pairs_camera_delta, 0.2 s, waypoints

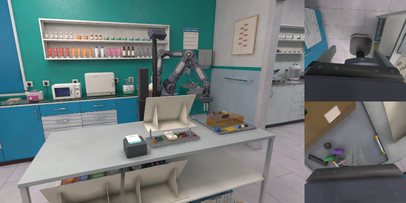R 490 74 1539, 0 100 9, -99 -1 14, 10. L 419 -341 2057, 1 97 23, 26 22 -94, 110. Base. Camera 537, -1 -97 -23

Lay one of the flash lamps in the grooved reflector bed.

R: position x=-20 y=+5 z=+14 rotation rx=+2.4 ry=+17.8 rz=+2.7 grip=+62 | L: position x=+0 y=+0 z=+0 rotation rx=+0.0 ry=+0.0 rz=-0.1 | base forward=+1 left=+0 turn_left=+0.0
